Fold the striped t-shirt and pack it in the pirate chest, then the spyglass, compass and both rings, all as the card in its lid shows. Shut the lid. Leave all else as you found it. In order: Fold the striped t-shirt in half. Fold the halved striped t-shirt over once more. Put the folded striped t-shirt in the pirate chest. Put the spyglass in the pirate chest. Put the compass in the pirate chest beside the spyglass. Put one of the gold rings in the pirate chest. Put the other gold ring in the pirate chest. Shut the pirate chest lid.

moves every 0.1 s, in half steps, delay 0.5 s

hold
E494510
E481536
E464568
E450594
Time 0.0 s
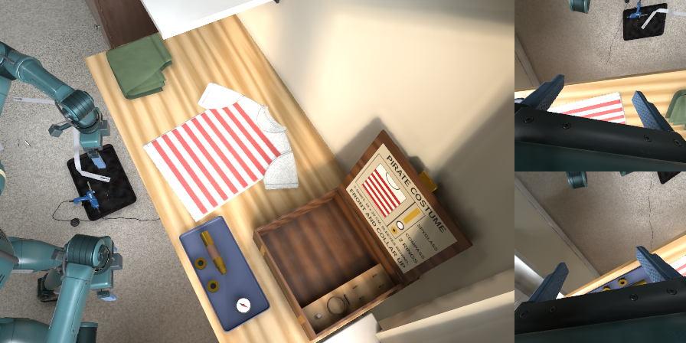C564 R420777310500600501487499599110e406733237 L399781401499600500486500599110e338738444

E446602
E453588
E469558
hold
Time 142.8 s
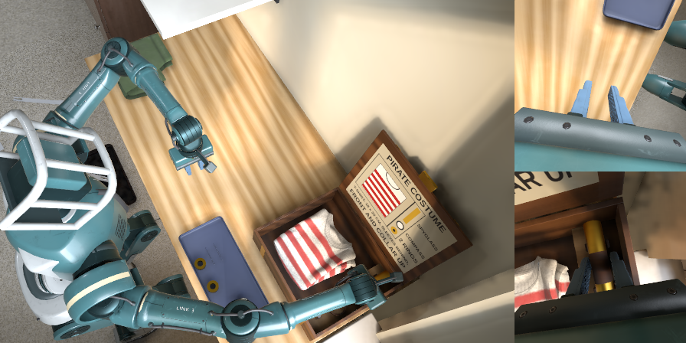C564 R596810312541588523549500413036e502756278 L467785388500600500412500452028e418731445

R500482500
R498472499
R496468500
R494464499
R491466500
R489466499
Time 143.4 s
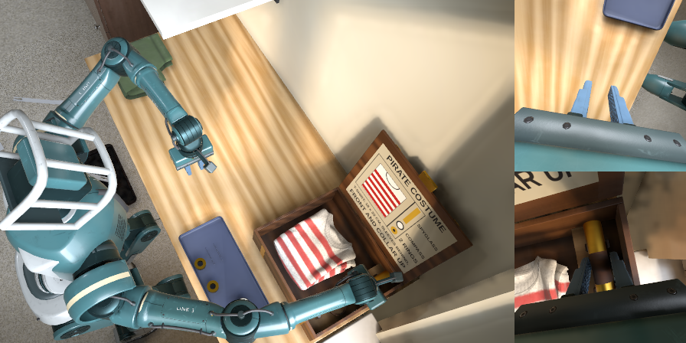C564 R596809312541588523549500413032e502756278 L467785388500600500412500452028e418731445

R488468498
R487474500
R488482501
R494492499
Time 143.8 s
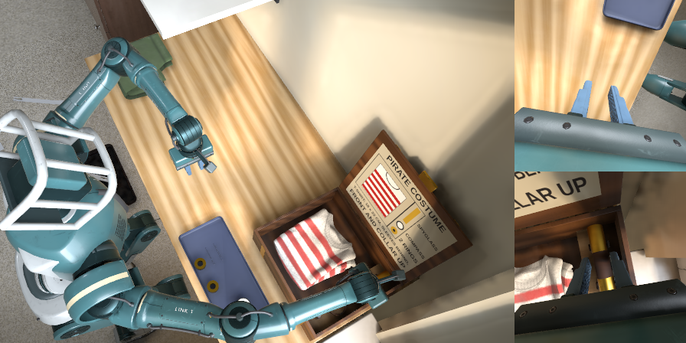C564 R596803312541588523549500413032e501753277 L467785388500600500412500452028e418731445

hold
R500500500
hold
R497500501500500500503
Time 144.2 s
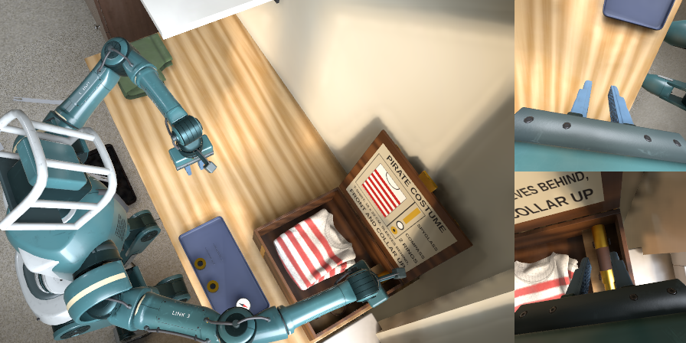C564 R593796312541588523549500413032e500749273 L467785388500600500412500452028e418731445

R483496498499504502500
R466492495497506505504
R443490492497510510500e479474455
R425490492496514512503
R418490492495516513500
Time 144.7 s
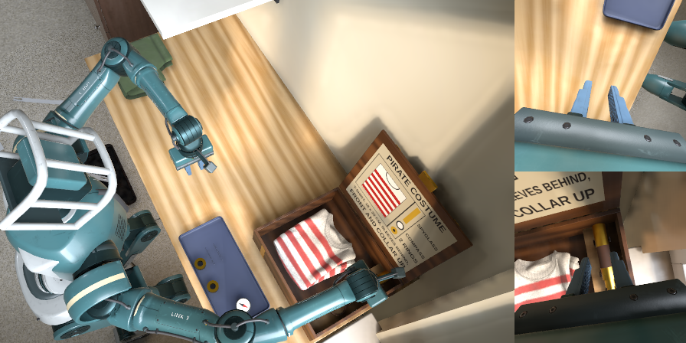C564 R592795312541588523549500413032e500749272 L467785388500600500412500452028e418731445

R416492491495516513500
R419494491497514514500
R417496490497514514505
R417498490495516513500
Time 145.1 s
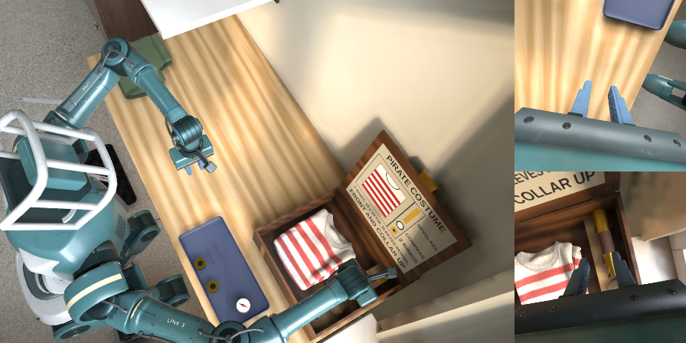C564 R583793311538590519544500410040e497745265 L467785388500600500412500452028e418731445

R417500490495516513500
R417502490496516516500
R417504490498518517505
R414508490498518517500e478504473
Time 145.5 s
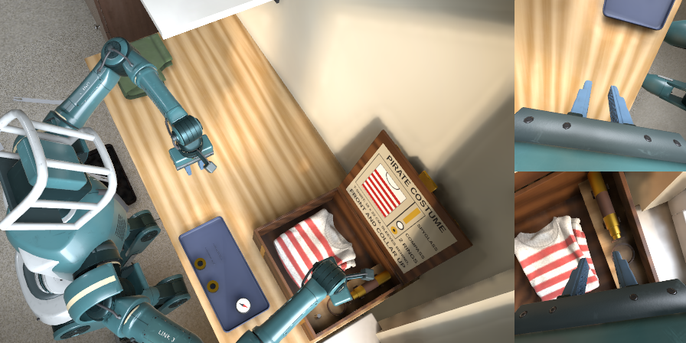C564 R566791308532594512533501406044e491742254 L467785388500600500412500452028e418731445

R413512490499518520503e481506476
R413516490499518520500e481512476
R414518490499520520500e483516477
R416522491499520520500e483518477
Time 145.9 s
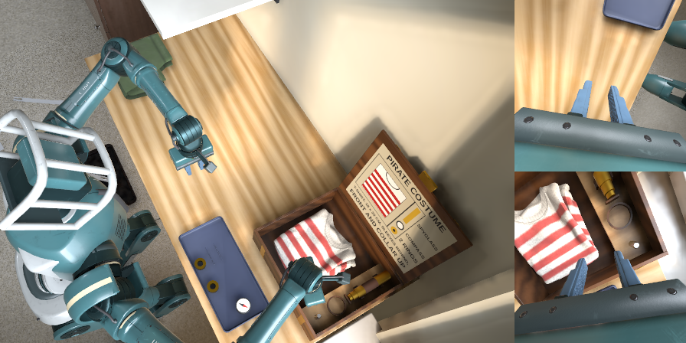C564 R548791306524597506522500402049e486743246 L467785388500600500412500452028e418731445

R421524492500518518503e484520480
R428528491499518515500e482520479
R437534491499516511500
R442548489499516506500
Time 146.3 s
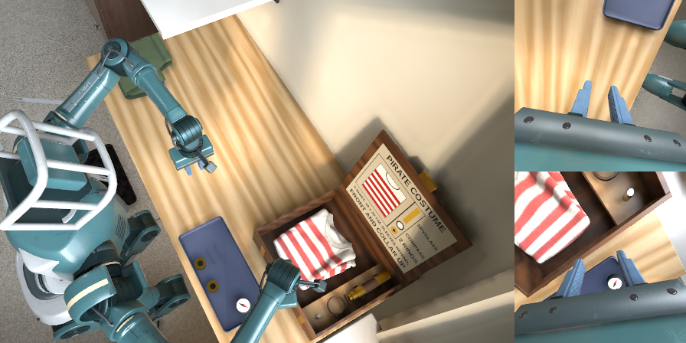C564 R530794303513599502508501400053e482745240 L467785388500600500412500452028e418731445

R448558488501514503500
R460552490500510500500
R472540492500508500500
R487522495
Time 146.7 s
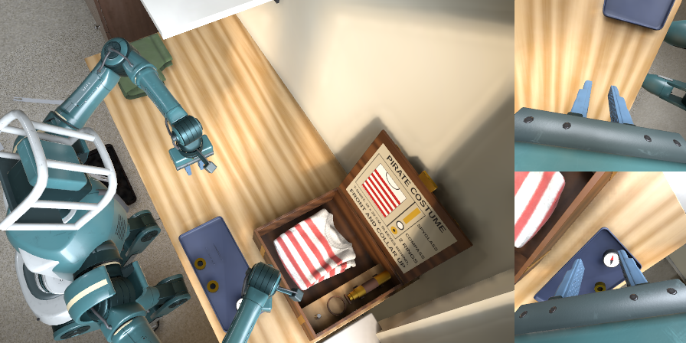C564 R514799301502600500494500400056e478749235 L467785388500600500412500452028e418731445

hold
hold
hold
hold
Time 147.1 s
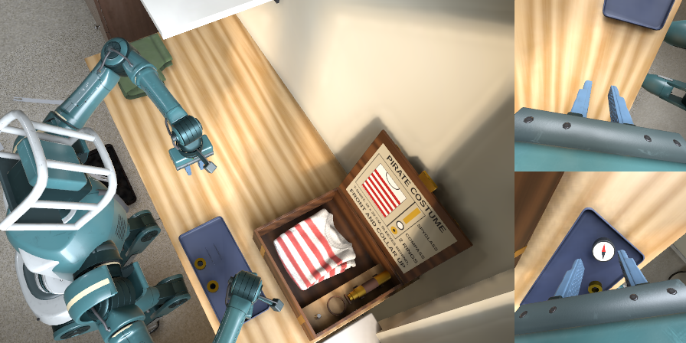C564 R504810299501600500485500401056e473756230 L467785388500600500412500452028e418731445

hold
R502500501
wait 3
R501504498
R502510496
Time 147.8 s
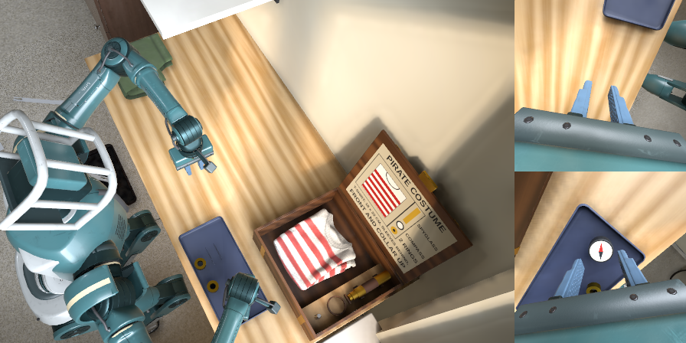C564 R503812298500600500484500401056e472757229 L467785388500600500412500452028e418731445

R503516495
R503520495
R502522496
R501522498
R500518500
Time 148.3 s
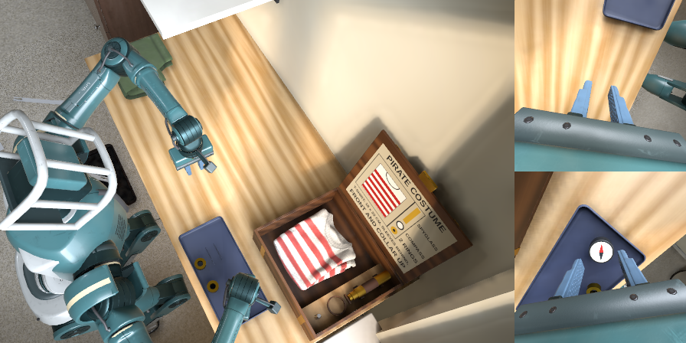C564 R503812298500600500484500401056e472757229 L467785388500600500412500452028e418731445

R500514500
hold
hold
hold
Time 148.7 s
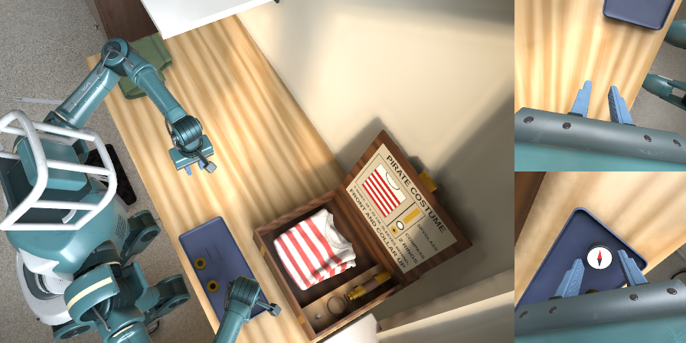C564 R504817297500600500484500401056e471758229 L467785388500600500412500452028e418731445

R500500500500500500493
hold
hold
R500500500500500500493
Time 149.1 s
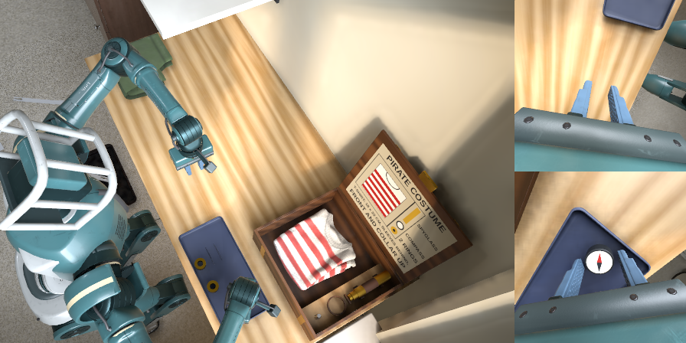C564 R504819297500600500484500401056e471758229 L467785388500600500412500452028e418731445

hold
R500500500500500500493
hold
hold
hold
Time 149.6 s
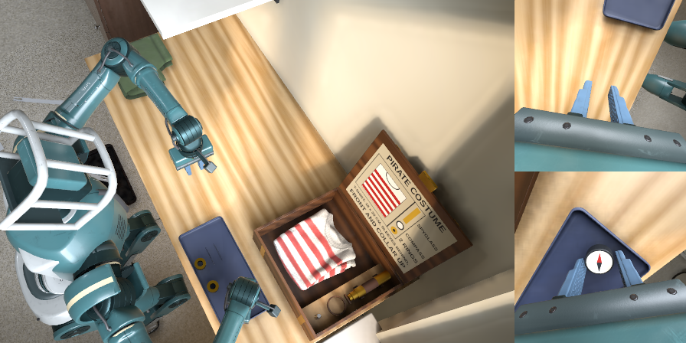C564 R504819297500600500484500401044e471758229 L467785388500600500412500452028e418731445

hold
R500482500
R501462503
R504442502
R511432501499502502500
R530428498499504502500
R548434496500506500500
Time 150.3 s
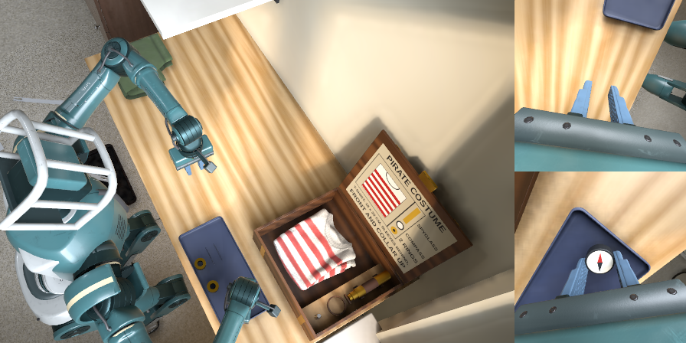C564 R504819297500600500484500401042e471758229 L467785388500600500412500452028e418731445

R562444495500506500500
R572456493500506500500
R575468495500506500500
R575480495500506500500
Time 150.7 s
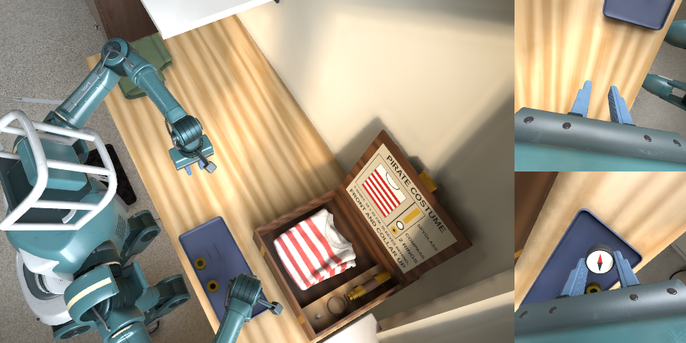C564 R505808297500600500483500401042e472757229 L467785388500600500412500452028e418731445

R577486496499506497500
R582488496499506497500
R583490497499506497500
R585492498499506497500
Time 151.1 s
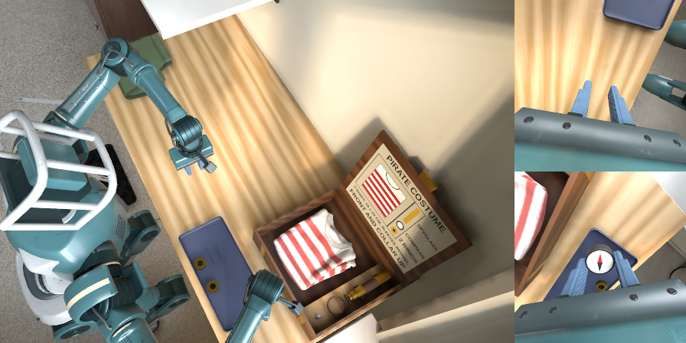C564 R517796296499600500479500402042e477751234 L467785388500600500412500452028e418731445

R584496500499508497500
R584500504501508498500
R587508508501508498500
R587516508498508499500
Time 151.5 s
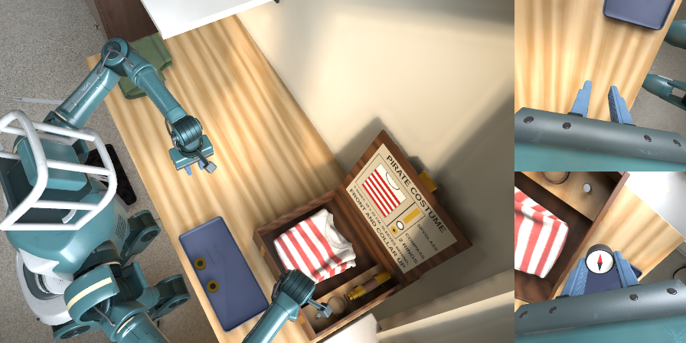C564 R534792296499600500474500403042e483747241 L467785388500600500412500452028e418731445

R574528506498508499500
R556538505499508497500
R534544500499506497500
R517542498499504497500
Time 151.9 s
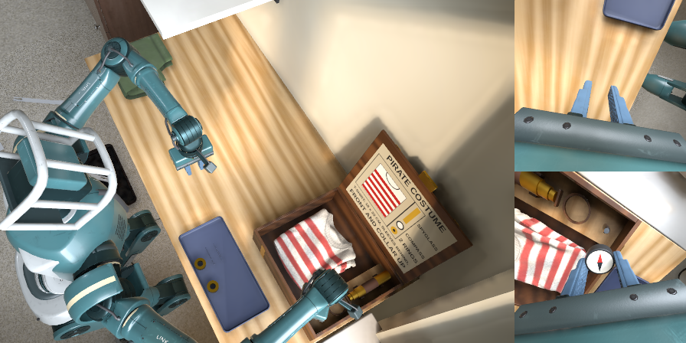C564 R552791296499600500469500405042e491744253 L467785388500600500412500452028e418731445

R505528498
hold
hold
hold
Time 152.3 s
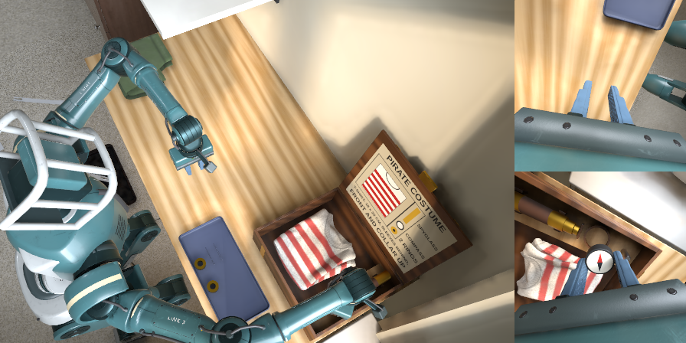C564 R567797298499600500464500407042e498745269 L467785388500600500412500452028e418731445

R501502498
R501506498
R501510498
R501512498
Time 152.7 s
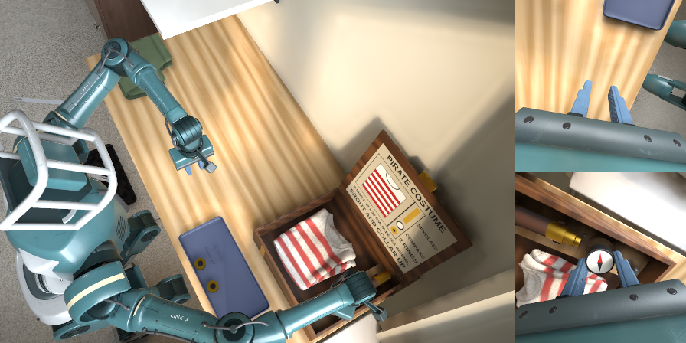C564 R569803298500600500462500407042e499748270 L467785388500600500412500452028e418731445

R501512498
R501512498
R500514500
R500514500
R500512500
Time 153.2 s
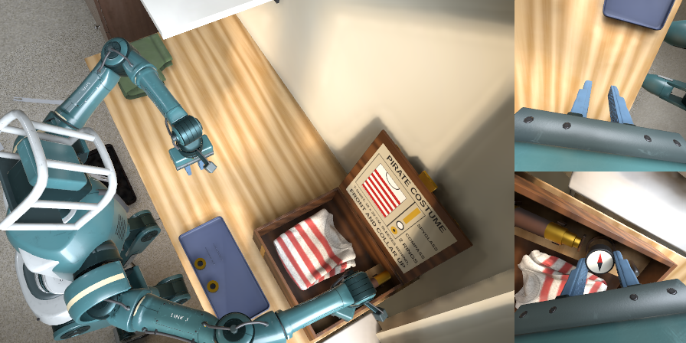C564 R569804298500600500462500407042e499749270 L467785388500600500412500452028e418731445

R500512500
R500510500
R500508500
hold
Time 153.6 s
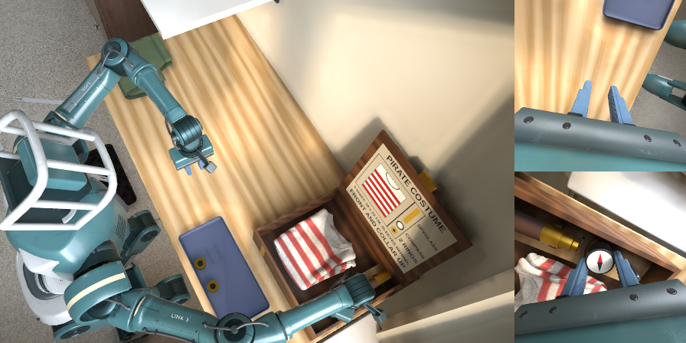C564 R569807298500600500462500407042e499750270 L467785388500600500412500452028e418731445

hold
hold
hold
R500500500500500500510
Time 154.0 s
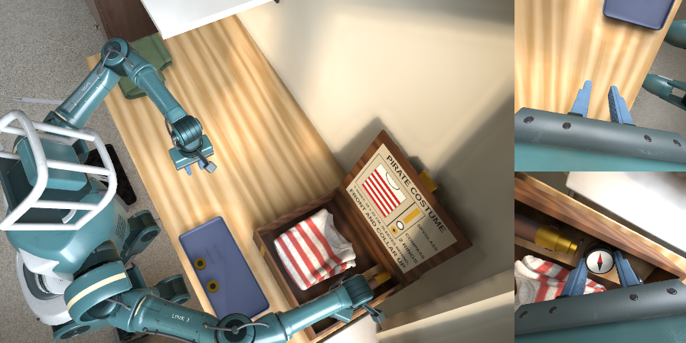C564 R569809298500600500462500407042e499751270 L467785388500600500412500452028e418731445

R500500500500500500504
hold
hold
hold
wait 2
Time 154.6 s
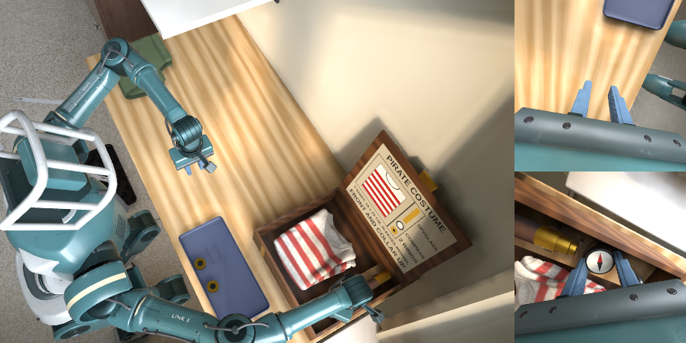C564 R569810298500600500462500407044e499751270 L467785388500600500412500452028e418731445

hold
R500486500
R499468502
R496446503e496472503
R491434504e496462503
R481444506500494500500e490468488
R471464507500488500500e487482473
